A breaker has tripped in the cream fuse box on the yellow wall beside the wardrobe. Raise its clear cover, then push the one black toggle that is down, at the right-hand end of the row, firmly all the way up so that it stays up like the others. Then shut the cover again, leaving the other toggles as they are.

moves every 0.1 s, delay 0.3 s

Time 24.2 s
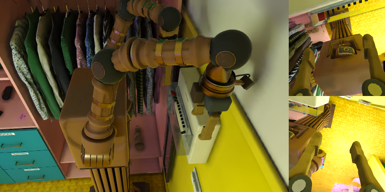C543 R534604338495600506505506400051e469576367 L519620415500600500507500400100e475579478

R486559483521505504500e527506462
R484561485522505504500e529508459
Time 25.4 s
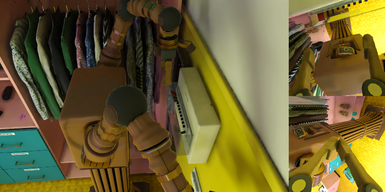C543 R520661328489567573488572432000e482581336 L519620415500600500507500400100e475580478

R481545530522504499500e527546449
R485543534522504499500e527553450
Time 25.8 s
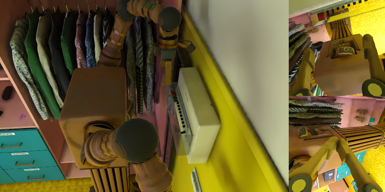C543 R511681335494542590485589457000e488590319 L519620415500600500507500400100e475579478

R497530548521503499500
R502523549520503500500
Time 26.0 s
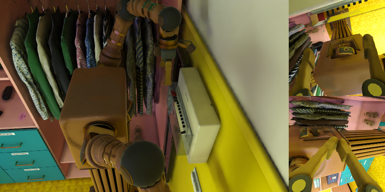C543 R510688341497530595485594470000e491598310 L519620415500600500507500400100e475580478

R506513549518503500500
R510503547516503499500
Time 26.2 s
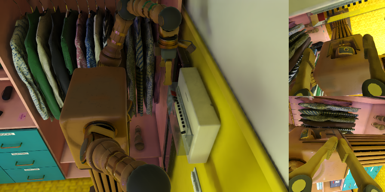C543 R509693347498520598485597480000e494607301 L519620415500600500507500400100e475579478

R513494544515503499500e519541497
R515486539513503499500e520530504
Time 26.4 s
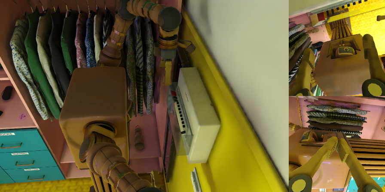C543 R509698358500504600484599496000e495619294 L519620415500600500507500400100e475579478

R518480536513503499500e522523509
R522474534514503498500e523519512
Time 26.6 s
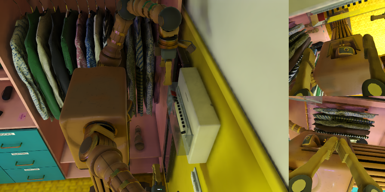C543 R511699366502494600485599506000e497628290 L519620415500600500507500400100e475579478

R526470533516504497500e526519516
R530467531518505496500e529520520
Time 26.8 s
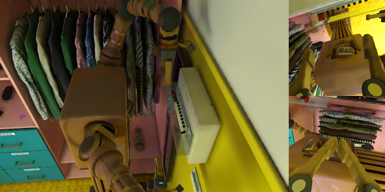C543 R514697373503486599485598514000e499634290 L519620415500600500507500400100e475579478

R530469528520506496500
R529474523521507496500
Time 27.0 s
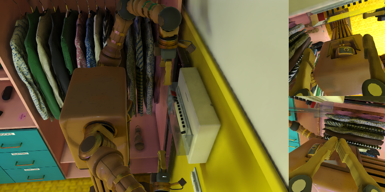C543 R518693379505478597486596523000e501637290 L519620415500600500507500400100e475579478

R523482518519507497500
R518489513516506497500
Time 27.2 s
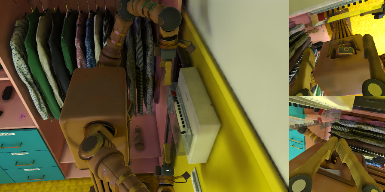C543 R523687384507467594489594533000e504640292 L519620415500600501507500400100e475580478

R511494508512504498500
hold
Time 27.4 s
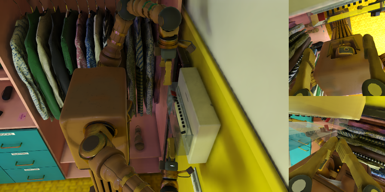C543 R529683388510456589493589545000e508644295 L519620415500600500507500400100e475580478

hold
R498499500
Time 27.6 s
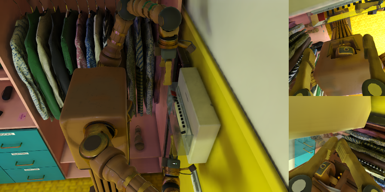C543 R532682390512448584496585553000e512649298 L519620415500600500507500400100e475580478

hold
hold
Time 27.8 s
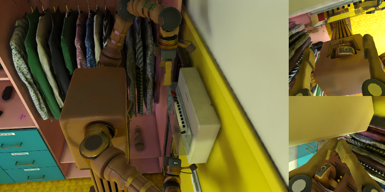C543 R533681391512445582497583556000e513651299 L519620415500600500507500400100e475580478

hold
hold
R497500500
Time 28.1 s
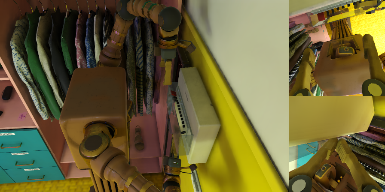C543 R533681391513444582497582556000e514652299 L519620415500600500507500400100e475580478

R496499500
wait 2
R497500500
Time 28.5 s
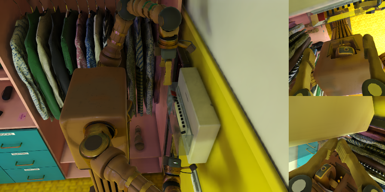C543 R533681391513444582497582556000e514652299 L519620415500600500507500400100e475580478

hold
hold
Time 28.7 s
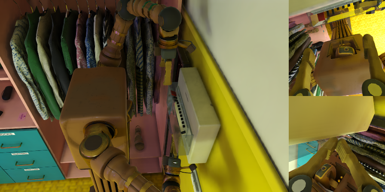C543 R532681391513444582497583556000e513651299 L519620415500600500507500400100e475580478

R495495500500500499500
R493490500501500498500
R490488500502500496500
R487489500504499495500
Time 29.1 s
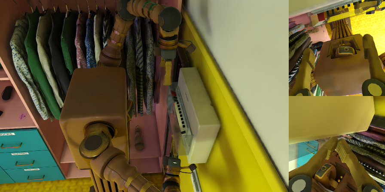C543 R532681391513444582497583556000e513652299 L519620415500600500507500400100e475580478

R484489500506499492500
R482488500508498490500
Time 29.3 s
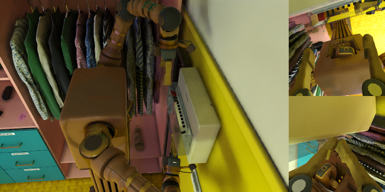C543 R532680391512444582498582557000e513651299 L519620415500600500507500400100e475580478

R478487500508498488500
R474485499508498486500
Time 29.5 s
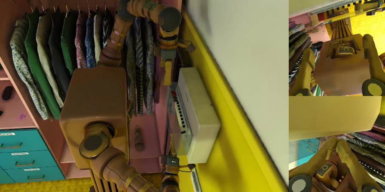C543 R530678390511442581500581558000e513651298 L519620415500600500507500400100e475580478

R471481498509498484500
R470477498509499482500e507498508
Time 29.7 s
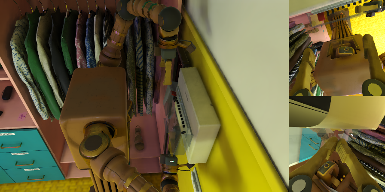C543 R527676390507438578504579562000e513652299 L519620415500600500507500400100e475580478

R471473498508499481500
R473468498507500480500
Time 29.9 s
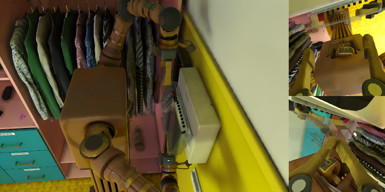C543 R525674390503435576507576565000e513653299 L519620415500600500507500400100e475580478

R475464499506501480500
R477459499505502480500
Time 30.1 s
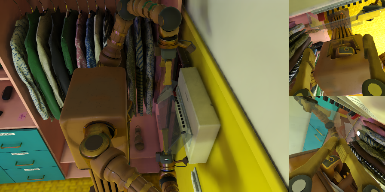C543 R519670390494430572515570570000e513653299 L519620415500600500507500400100e475580478

R481451499504505482500
R486446499503508484500
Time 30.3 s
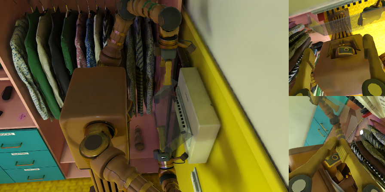C543 R516666390488429569521566572000e513651299 L519620415500600500507500400100e475579478

R493448499501509490500e481473489 L497499500
R498455499500509495500
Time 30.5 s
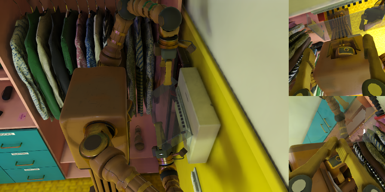C543 R511658389478428566531559575000e511647297 L519620415500600500507500400100e475579478

R500470500500507498500
R499485500500504500500
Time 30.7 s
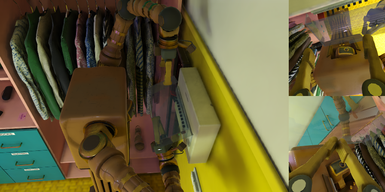C543 R509652389474429566538555574000e507643294 L519620415500600500507500400100e475579478

R499495500
hold
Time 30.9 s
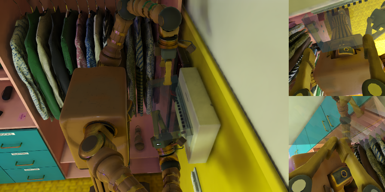C543 R509641389474430567546552572000e502639291 L519620415500600500507500400100e475579478

hold
hold
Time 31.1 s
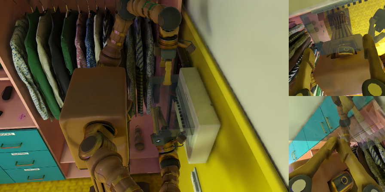C543 R509638389476430568548552571000e500637289 L519620415500600500507500400100e475579478

R503507492496502503500
R508515484492504506500
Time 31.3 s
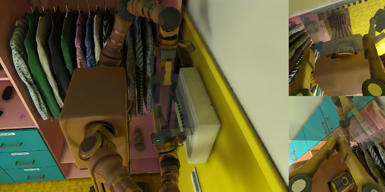C543 R509637389476430568548552570000e500637289 L519620415500600500507500400100e475579478

R514523475487506510500
R517527470484508512500
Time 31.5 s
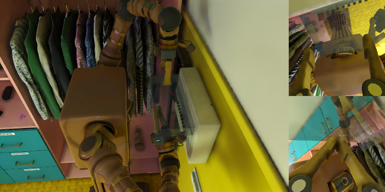C543 R509637389476430568548552570000e500637289 L519620415500600500507500400100e475579478

R518527468482508514500
R518526470482507514500
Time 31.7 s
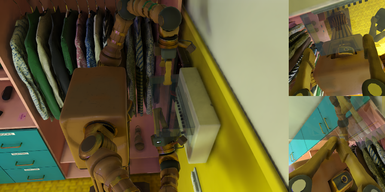C543 R511639388479432571548556568000e496638286 L519620415500600500507500400100e475579478

R517525473482505515500e459523485
R516525477482504515500e468529491
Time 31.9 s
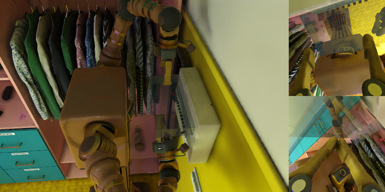C543 R514644383487438577547564560000e487641281 L519620415500600500507500400100e475579478

R513524481483503515500e474530495
R513525484483502516500e492513499
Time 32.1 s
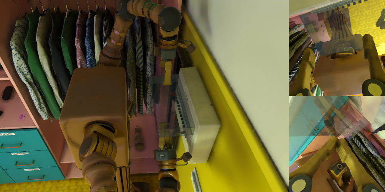C543 R517649378495445584544574551000e476646276 L519620415500600500507500400100e475579478

R502507493486495510500e519464504
R504495499485495506500e539415508 Le516507494
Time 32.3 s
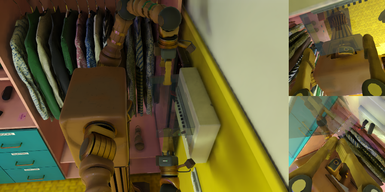C543 R521654375501454589538582542000e467654273 L519620415500600500507500400100e475579478

R511512498483502512500e545396514
R514527492483507516500e533415515
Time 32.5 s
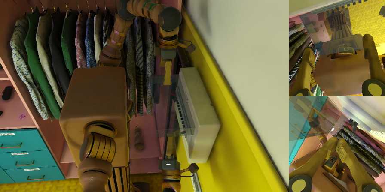C543 R524657373505461592534587535000e461663273 L519620415500600500507500400100e475579478

R508525490485507516500e521446514
R499513496490502512500e519476510
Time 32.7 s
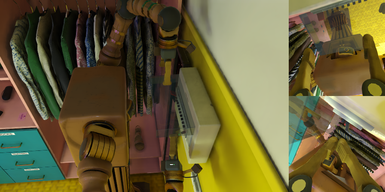C543 R526659374503470595527592528000e464657273 L518620415500600501507501400100e475578478

R497504500492500509500e519484509
R497500503493499508500e519486509
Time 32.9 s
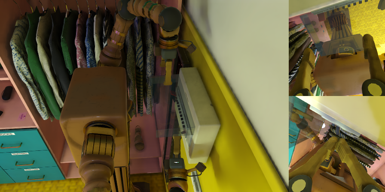C543 R531663374510481598519597517000e469639275 L519620415500600500507500400100e475579478

R497499504494499507500
R497498504494499506500
